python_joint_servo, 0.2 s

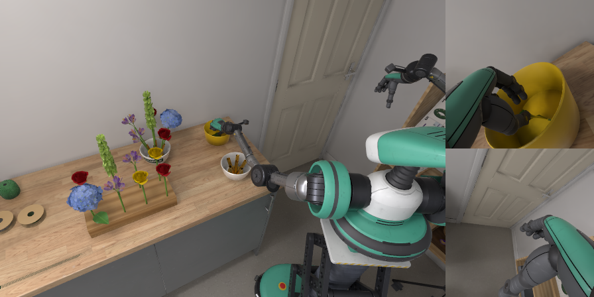R joints 123 37 -74 98 -93 103 -120, 437 -99 487, 0 0 -100, 100 0 0, 96, tips 15 -12 123, 21 106 124, 4 106 125, -13 107 122, -28 104 102. L joints 44 30 4 48 0 -39 22, 653 592 64, 29 21 -93, -75 -56 -36, 19, tips 15 -30 124, 24 -64 125, 7 -64 125, -10 -41 62, -22 -40 55. Torso joints 361. Base. Camera -568 565 1091, 72 -1 -69, 4 -100 5
right.servo_j([2.150, 0.650, -1.296, 1.708, -1.616, 1.796, -2.099])
right.gripper.move(0.096)
right.move_thumb(0.015, -0.012, 0.123)
right.move_index(0.021, 0.106, 0.124)
right.move_middle(0.004, 0.106, 0.125)
right.move_ring(-0.013, 0.107, 0.122)
right.move_little(-0.028, 0.104, 0.102)
left.servo_j([0.767, 0.524, 0.071, 0.834, -0.001, -0.687, 0.389])
left.gripper.move(0.019)
left.move_thumb(0.015, -0.030, 0.124)
left.move_index(0.024, -0.064, 0.125)
left.move_middle(0.007, -0.064, 0.125)
left.move_ring(-0.010, -0.041, 0.062)
left.move_little(-0.022, -0.040, 0.055)
torso.move(0.361)
base.move(0.000, 0.000, 0.000)

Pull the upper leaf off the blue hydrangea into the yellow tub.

left.servo_j([0.764, 0.532, 0.076, 0.880, 0.006, -0.734, 0.383])
left.gripper.move(0.032)
left.move_thumb(0.015, -0.023, 0.124)
left.move_index(0.024, -0.071, 0.125)
left.move_middle(0.007, -0.071, 0.125)
left.move_ring(-0.010, -0.041, 0.064)
left.move_little(-0.022, -0.039, 0.059)
